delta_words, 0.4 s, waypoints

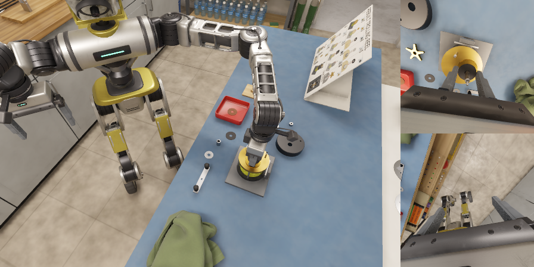R -408 484 397, 0 100 0, -93 0 -36, 110. L 163 679 420, 0 100 0, -41 0 -91, 41. Base. Camera 793, -2 79 61, 100 2 0

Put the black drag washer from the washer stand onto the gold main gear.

R right 0 L down 12 close 4 B500500500
